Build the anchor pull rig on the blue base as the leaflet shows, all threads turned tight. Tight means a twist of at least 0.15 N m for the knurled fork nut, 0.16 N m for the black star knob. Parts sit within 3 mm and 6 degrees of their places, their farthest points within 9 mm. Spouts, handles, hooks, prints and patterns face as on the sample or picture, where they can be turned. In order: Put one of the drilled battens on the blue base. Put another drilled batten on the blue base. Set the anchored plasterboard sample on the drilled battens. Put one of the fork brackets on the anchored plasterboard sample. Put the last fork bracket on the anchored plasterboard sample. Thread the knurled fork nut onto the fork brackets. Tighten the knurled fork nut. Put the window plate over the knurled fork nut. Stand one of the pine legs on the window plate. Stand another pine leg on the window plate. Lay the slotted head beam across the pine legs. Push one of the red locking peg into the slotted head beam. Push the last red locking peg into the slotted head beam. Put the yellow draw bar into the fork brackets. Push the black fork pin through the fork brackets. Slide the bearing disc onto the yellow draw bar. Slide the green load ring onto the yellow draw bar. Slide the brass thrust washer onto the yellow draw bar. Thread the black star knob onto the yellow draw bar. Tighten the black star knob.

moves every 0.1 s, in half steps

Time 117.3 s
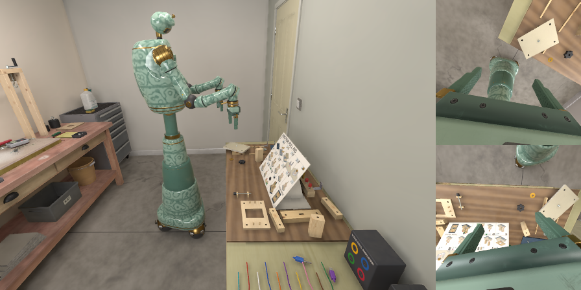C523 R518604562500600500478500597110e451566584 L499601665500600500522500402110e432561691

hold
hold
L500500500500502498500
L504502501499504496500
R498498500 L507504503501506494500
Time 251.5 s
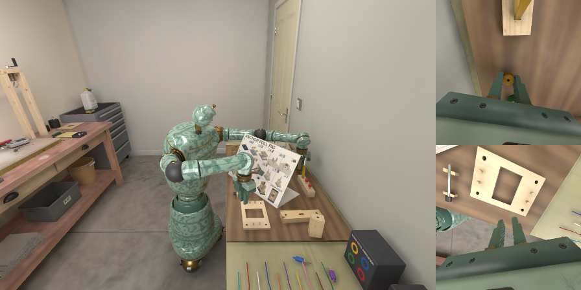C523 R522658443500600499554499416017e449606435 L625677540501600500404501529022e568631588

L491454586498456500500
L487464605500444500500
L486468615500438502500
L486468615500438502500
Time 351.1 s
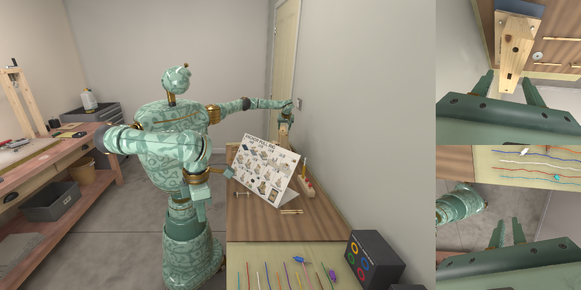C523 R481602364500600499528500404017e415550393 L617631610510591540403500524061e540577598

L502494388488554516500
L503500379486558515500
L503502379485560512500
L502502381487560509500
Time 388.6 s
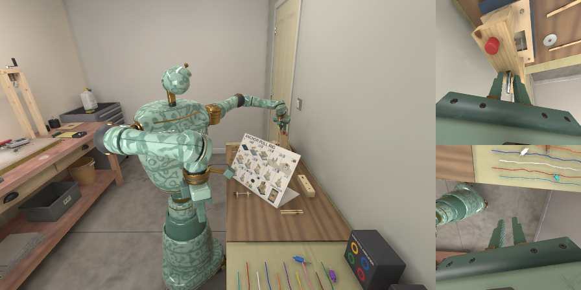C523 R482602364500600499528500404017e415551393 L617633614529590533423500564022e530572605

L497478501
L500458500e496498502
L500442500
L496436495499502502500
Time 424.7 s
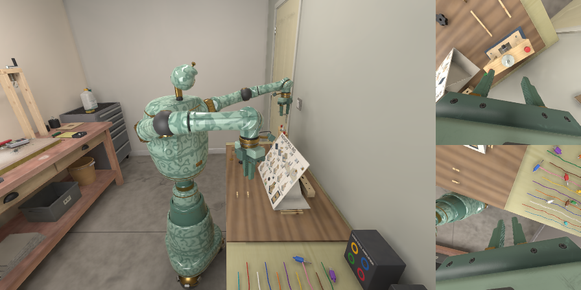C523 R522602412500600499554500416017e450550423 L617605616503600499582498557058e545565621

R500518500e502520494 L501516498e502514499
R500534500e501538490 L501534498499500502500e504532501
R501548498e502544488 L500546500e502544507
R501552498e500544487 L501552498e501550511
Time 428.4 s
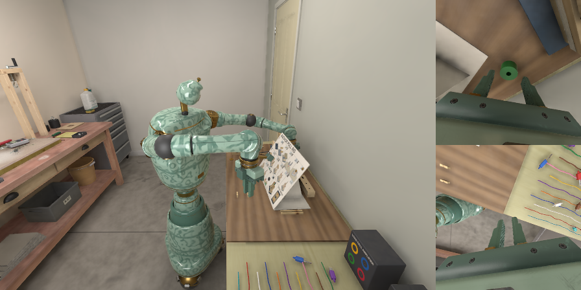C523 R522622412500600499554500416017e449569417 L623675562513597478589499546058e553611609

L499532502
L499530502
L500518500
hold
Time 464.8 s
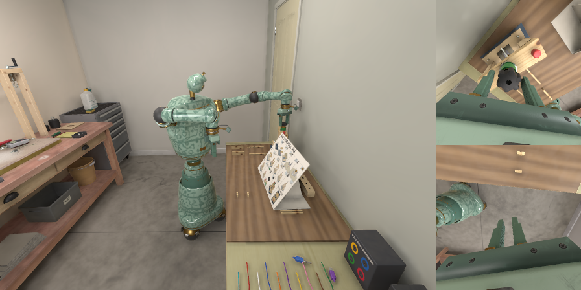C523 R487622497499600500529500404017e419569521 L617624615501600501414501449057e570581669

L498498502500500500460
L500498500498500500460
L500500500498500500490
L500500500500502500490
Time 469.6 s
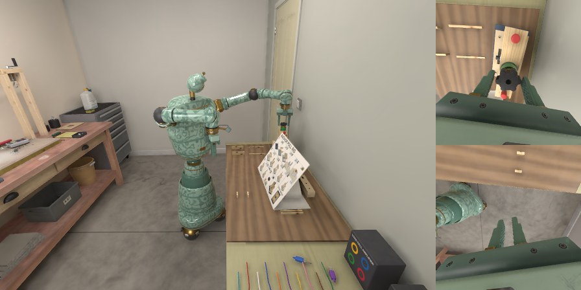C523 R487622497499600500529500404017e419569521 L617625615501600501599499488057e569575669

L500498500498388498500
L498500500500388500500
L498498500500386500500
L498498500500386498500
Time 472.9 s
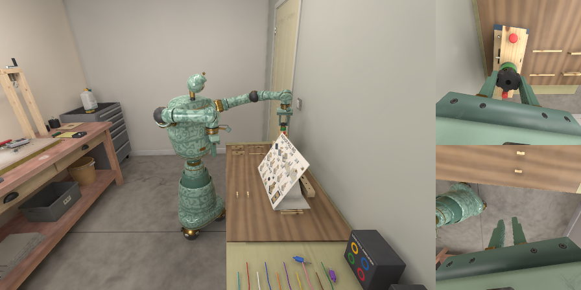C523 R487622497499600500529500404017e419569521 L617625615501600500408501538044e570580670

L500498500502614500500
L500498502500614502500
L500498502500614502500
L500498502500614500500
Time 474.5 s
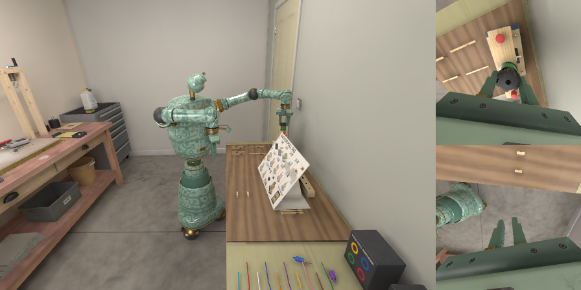C523 R487622497499600500529500404017e419569521 L617625615501600500574499432044e569574669

L498498500500614500500
L498498500500614502500
L498498500500606502500
L498498502500566500500
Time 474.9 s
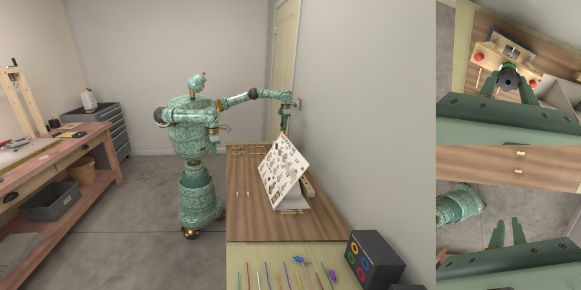C523 R487622497499600500529500404017e419569521 L617625615501600500503500400044e568574669

hold
hold
hold
hold
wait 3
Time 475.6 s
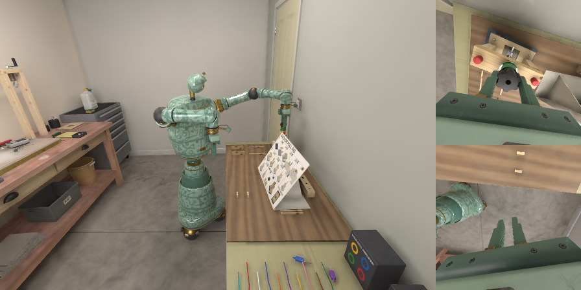C523 R487622497499600500529500404017e419569521 L617625615501600500499500400044e568574669

L498498502500500500513
hold
hold
hold
L498498500500474500500
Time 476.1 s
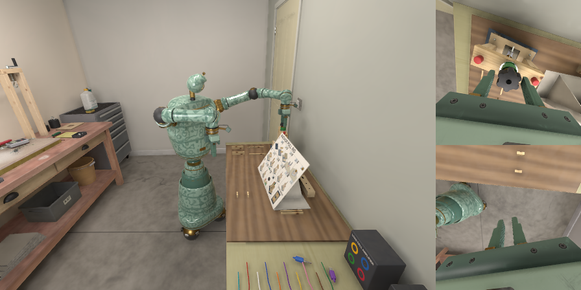C523 R487622497499600500529500404017e419569521 L617625615501600500499500400057e568574669

L498498500500428500500
L500500502500398498500
L500500502500388498500
L498498500500386500500
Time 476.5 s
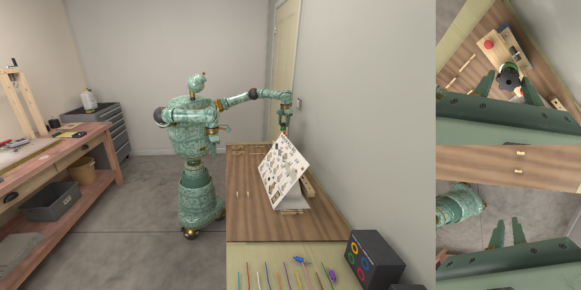C523 R487622497499600500529500404017e419569521 L617625615501600500554500416057e569574670

L500498500500386500500e498498498
L500498500500388498500
L498498500500388498500
L498500502500386498500
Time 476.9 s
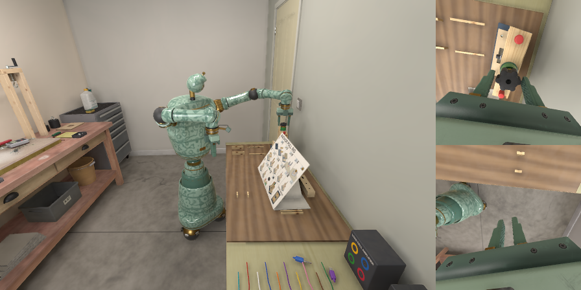C523 R487622497499600500529500404017e419569521 L617625615501600500600499498057e569575669

L500500502500386498500
L500498500500386498500
L498498500498386498500
L498500502498386498500
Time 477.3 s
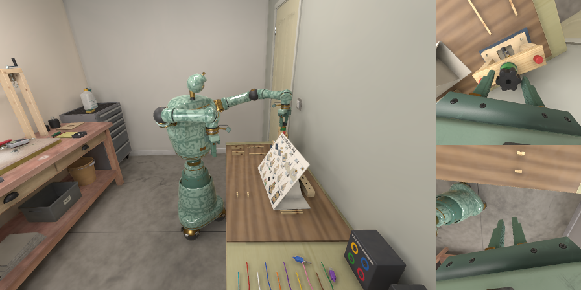C523 R487622497499600500529500404017e419569521 L617625615501600500566499575057e569576670

L500500502500388500500
L500498500500388500500
L498498500500386498500
L498498502500386498500
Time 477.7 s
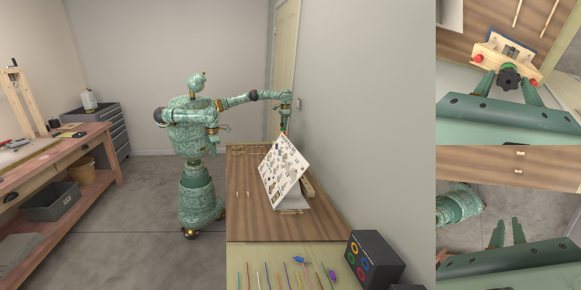C523 R487622497499600500529500404017e419569521 L617625615501600500485500599057e570578670

L500500502500386500500
L500500500500386500500
L498498500500388498500
L498498500500388498500
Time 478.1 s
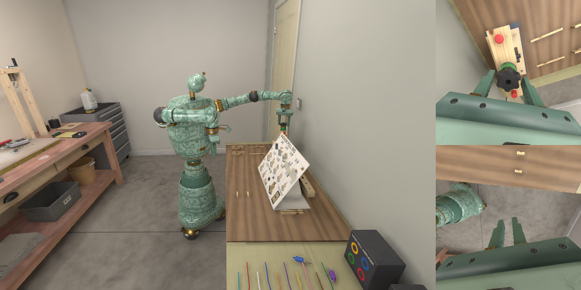C523 R487622497499600500529500404017e419569521 L617625615501600500420500561057e570579670

L498498500500386500500
L500500502500386500500
L500500500500388498500
L498498500500412498500
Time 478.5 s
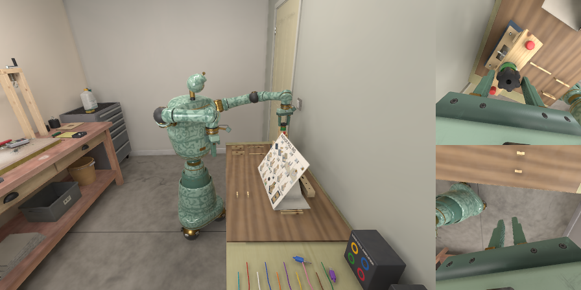C523 R487622497499600500529500404017e419569521 L617625615501600500405501468057e570581670

L498498502500458500500
hold
hold
hold
L498498500500500500460
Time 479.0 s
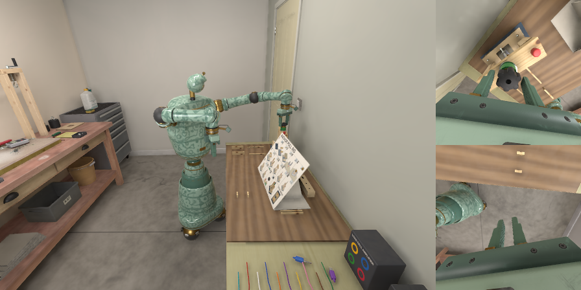C523 R487622497499600500529500404017e419569521 L617625615501600501413501451057e570582670

L498498500500500500460
L500500500500500500460
hold
hold
L498498502500500500460
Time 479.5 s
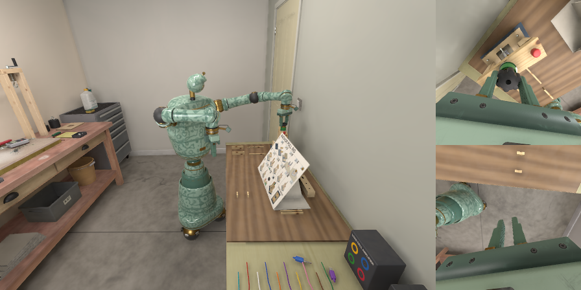C523 R487622497499600500529500404017e419569521 L617625615501600501413501451044e570582670

L498498502500500500490
L498498502500500500490
L498498502500500500490
hold
L498498500500526500500e500492502
L498498500500572500500
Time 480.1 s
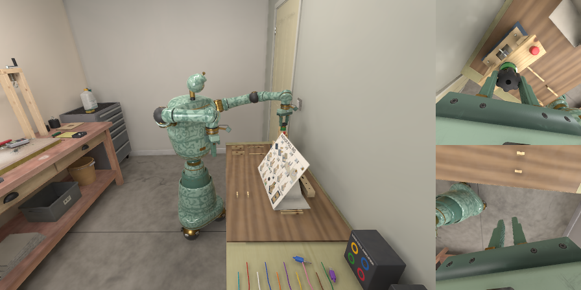C523 R487622497499600500529500404017e419569521 L617625615501600500406501465044e570581670

L498498502500604500500
L498498502500612502500
L498498500500614502500
L498498500500614500500
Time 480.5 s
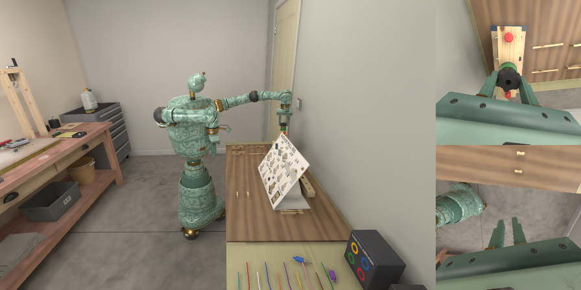C523 R487622497499600500529500404017e419569521 L617625615501600500412501548044e570579670

L498498500500614502500
L498498500500614502500
L498498500500612502500
L498498502500612502500
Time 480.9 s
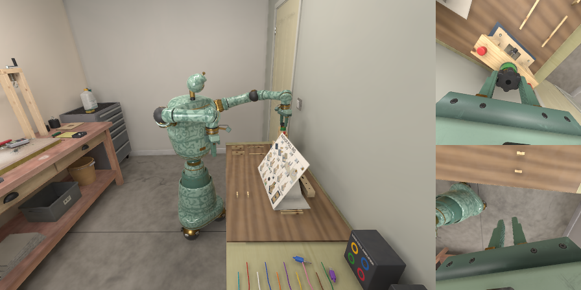C523 R487622497499600500529500404017e419569521 L617625615501600500480500598044e570578670

L498498502500614502500
L498498502500614502500
L498498502502614502500
L498498502502614502500
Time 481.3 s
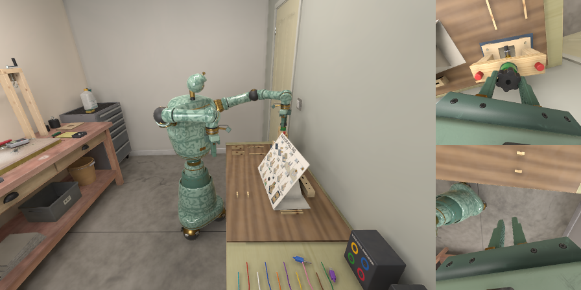C523 R487622497499600500529500404017e419569521 L617625615501600500563499578044e569577670

L498498502502612502500
L498498502500612502500
L498498502500614502500
L498498502502614500500
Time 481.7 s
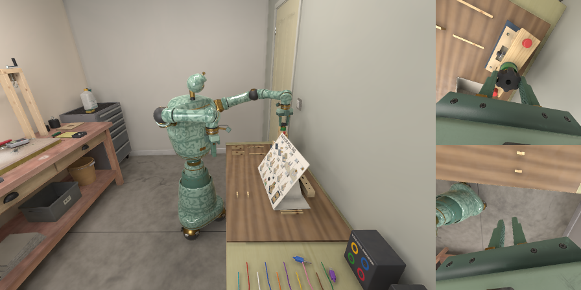C523 R487622497499600500529500404017e419569521 L617625615501600500599499513044e569575670

L498498502502612500500
L498498502502612502500
L498498502502614502500
L498498502502614500500
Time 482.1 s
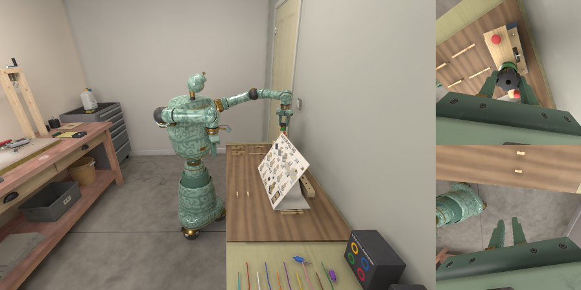C523 R487622497499600500529500404017e419569521 L617625615501600500566499425044e569574670

L498498502500614500500
L500498502500614500500
L500498502502588500500
L500498502502540500500
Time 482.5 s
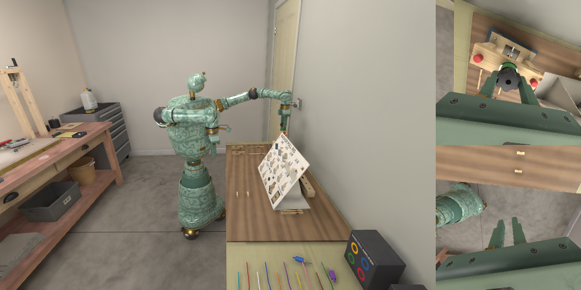C523 R487622497499600500529500404017e419569521 L617625615501600500501500400044e568574669

L500498502500510500500
hold
hold
L498498502500500498513
hold
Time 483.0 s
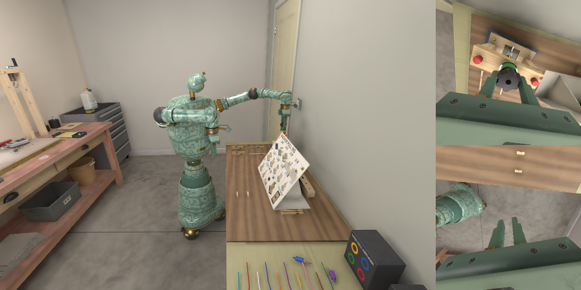C523 R487622497499600500529500404017e419569521 L617625615501600500500500400048e568574670

hold
hold
L500498500502474500500
L500498500500428500500
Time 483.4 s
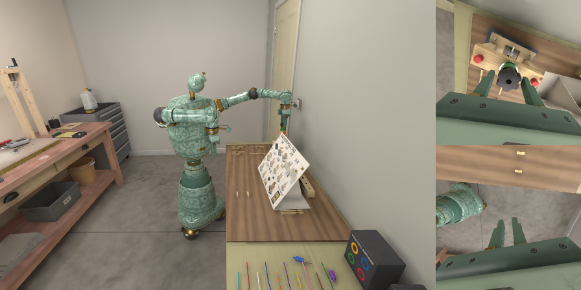C523 R487622497499600500529500404017e419569521 L617625615501600500502500400057e568574669

L498500500500396500500
L498500502500386498500
L500498500500386498500
L500498500498388498500
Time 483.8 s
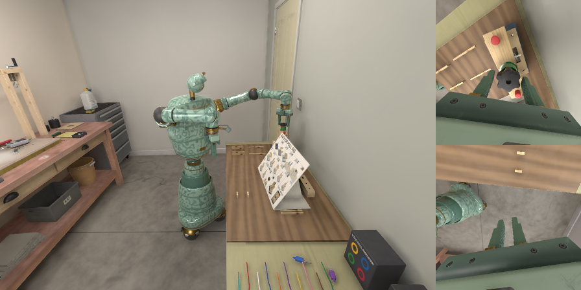C523 R487622497499600500529500404017e419569521 L617625615501600501579500439057e569575669

L498500500498388498500e500498502
L498500502500386500500
L498498502500386500500
L500498500500386498500
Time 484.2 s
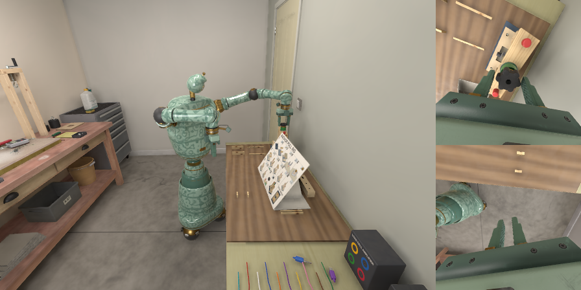C523 R487622497499600500529500404017e419570521 L617625615501600500599499510057e569575670

L500498502500386498500
L498498500500386498500
L498500500500388498500
L498500502500388498500
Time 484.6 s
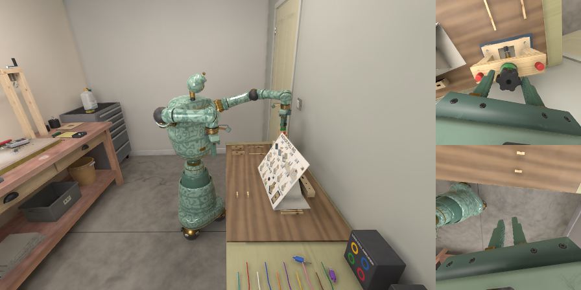C523 R487622497499600500529500404017e419570521 L617625615501600501547499588057e569576670

L500498502498386498500
L500498502498386500500
L500500500500386500500
L498500500500386500500
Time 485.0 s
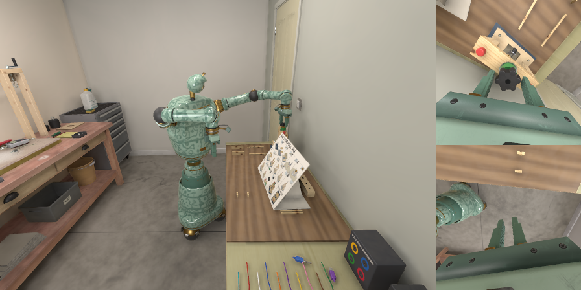C523 R487622497499600500529500404017e419570521 L617625615501600500462500593057e570578670

L498498500500388498500
L498498502500388498500
L500498502500386500500
L500500500500386500500
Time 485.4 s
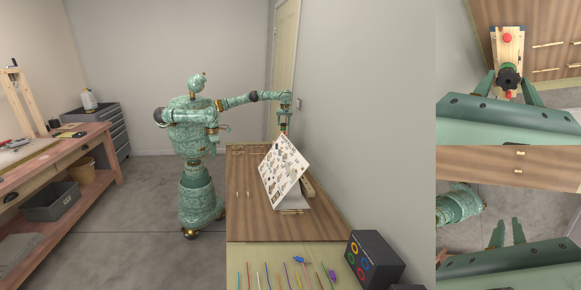C523 R487622497499600500529500404017e419570521 L617625615501600500405501531057e570579670

L498500500500386498500
L498498500500386498500
L498498502500414500500
L500500502500460500500
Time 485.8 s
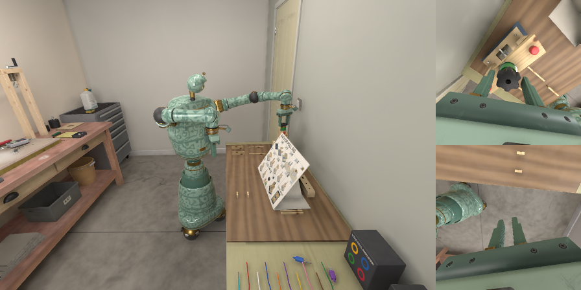C523 R487622497499600500529500404017e419570521 L617625615501600500411501454057e570581670

L500500500
hold
hold
L498498502500500500460
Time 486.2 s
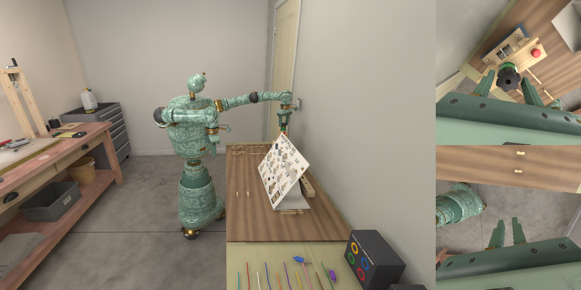C523 R487622497499600500529500404017e419570521 L617625615501600500413501450057e570581670

L498498502500500500460
L500498500500500500460
L500498500500500500490
L498498500500500500490
L498498500500500500490
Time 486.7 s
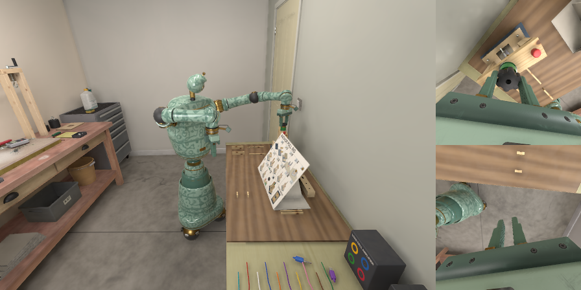C523 R487622497499600500529500404017e419570521 L617625615501600501413501450044e570581670

L500498502500526500500
L500498502500572500500
L498498500500602500500
L498498500500610500500
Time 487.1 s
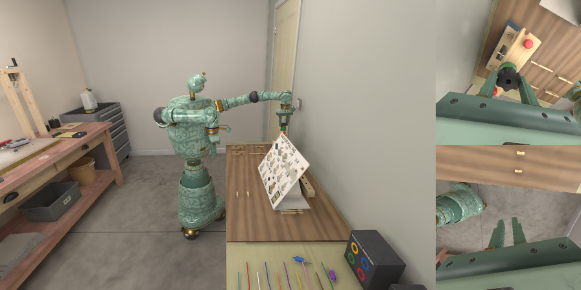C523 R487622497499600500529500404017e419570521 L617625615501600501400501494044e570580670

L498498500500612502500
L498498500500612502500
L498498500500612502500
L498498500500612502500
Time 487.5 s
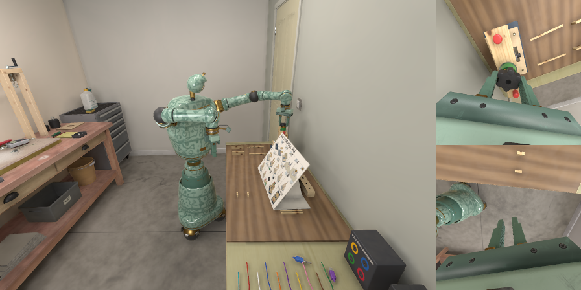C523 R487622497499600500529500404017e419570521 L617625615501600501431500572044e570579670

L498498502498612502500
L498498502500612502500
L498498500500612502500
L498498500500612502500
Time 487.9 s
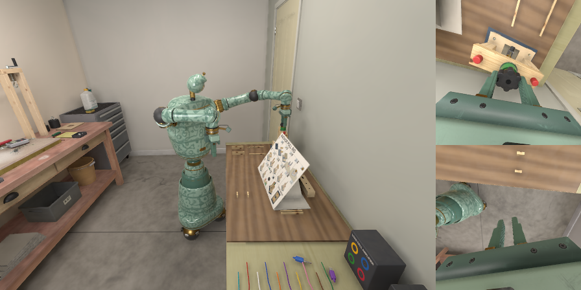C523 R487622497499600500529500404017e419570521 L617625615501600500499500600044e570578670

L498498502500612502500
L498498502500612502500
L498498502500612502500
L498498502502612502500
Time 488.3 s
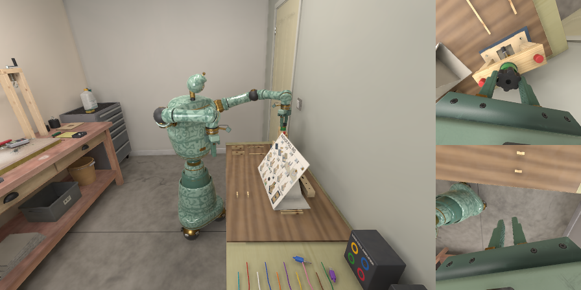C523 R487622497499600500529500404017e419570521 L617625615501600500582499558044e569577670

L498498502502612502500
L498498502502612502500
L498498502502612500500
L498498502502612500500
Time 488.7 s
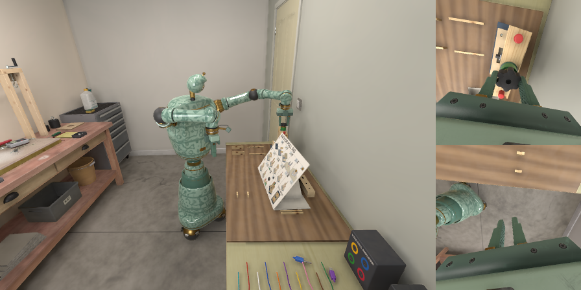C523 R487622497499600500529500404017e419570521 L617625615501600500599499486044e569575670

L498498502502612502500
L498498502502612502500
L498498502500588500500
L498498502500542500500
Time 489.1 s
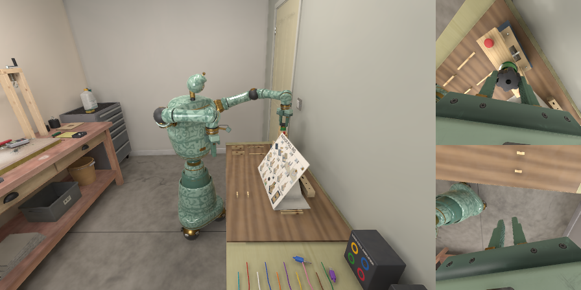C523 R487622497499600500529500404017e419570521 L617626615501600500552499415044e569575670

hold
hold
L498500502500488500500
L500500500500476500500e498494496
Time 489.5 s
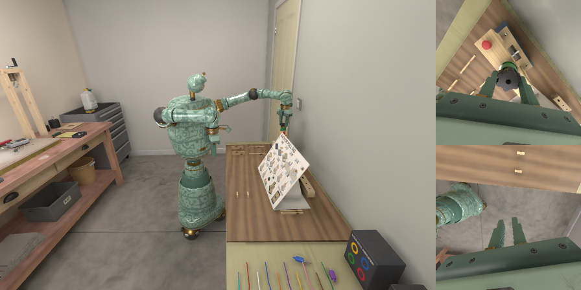C523 R487622497499600500529500404017e419570521 L617626615501600500552499414044e569575670

L500500500500470500500
L500500500500472500500
L500500502500484500500
hold
